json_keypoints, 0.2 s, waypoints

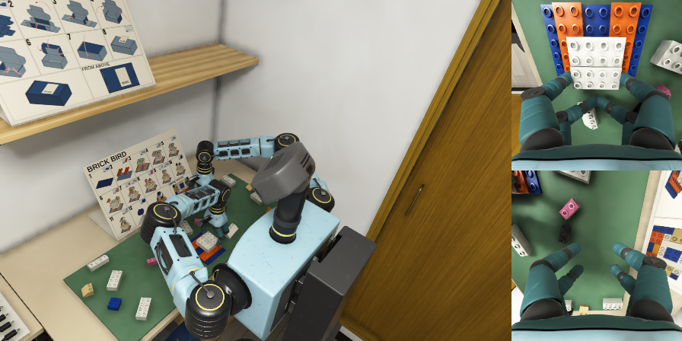R 538 -223 90, 0 0 -100, 100 -1 0, 41, tips 18 -29 131, 19 28 131, -19 28 131, -19 -29 131. L 384 -137 43, -1 1 -100, 100 -1 -1, 56, tips 19 35 130, 19 -38 131, -19 -5 124, -19 6 124. Base. Camera -182 543 1027, 43 -68 -59, -78 -61 14
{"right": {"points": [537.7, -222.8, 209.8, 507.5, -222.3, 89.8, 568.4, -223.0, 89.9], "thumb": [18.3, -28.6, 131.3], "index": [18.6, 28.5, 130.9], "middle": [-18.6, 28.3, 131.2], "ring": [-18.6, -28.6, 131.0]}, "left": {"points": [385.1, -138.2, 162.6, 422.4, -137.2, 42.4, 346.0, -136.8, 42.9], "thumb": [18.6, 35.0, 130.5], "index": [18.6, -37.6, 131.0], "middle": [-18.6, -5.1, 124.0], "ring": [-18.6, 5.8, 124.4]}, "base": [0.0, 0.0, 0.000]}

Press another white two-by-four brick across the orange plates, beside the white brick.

{"right": {"points": [538.3, -222.9, 209.4, 508.1, -222.5, 89.4, 568.8, -223.1, 89.4], "thumb": [18.3, -28.9, 131.6], "index": [18.6, 28.2, 131.0], "middle": [-18.6, 28.7, 131.3], "ring": [-18.6, -28.2, 131.4]}, "left": {"points": [385.2, -137.9, 154.9, 415.0, -137.0, 34.6, 353.5, -136.5, 35.1], "thumb": [18.5, 3.9, 120.9], "index": [18.6, 9.7, 113.0], "middle": [-18.6, 6.9, 115.8], "ring": [-18.6, -7.0, 117.2]}}
